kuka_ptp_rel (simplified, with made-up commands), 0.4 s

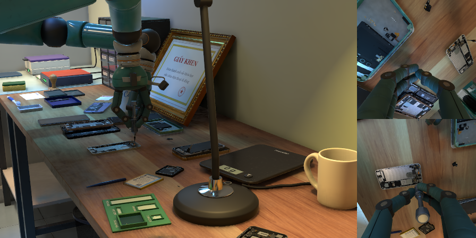R joints 130 52 -108 101 105 -64 76, 507 -95 73, 1 0 -100, 99 -12 1, 3, tips 0 -10 145, 12 9 146, -12 13 146. L joints 105 34 -73 59 -79 91 -91, 563 42 37, -28 -12 -95, -70 -65 29, 0, tips 0 6 145, 12 -4 146, -12 -3 146. Torso joints 380. Base. Camera 71 -1256 391, 43 87 -25, 89 -45 -2

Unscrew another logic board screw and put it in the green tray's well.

R: PTP_REL {A1 2.67, A2 -1.20, A3 -4.07, A4 -0.87, A5 2.81, A6 2.69, A7 43.14}
R: GRIP(0.0)
R: SET_thumb({thumb_x 0.0, thumb_y 0.7, thumb_z 0.0})
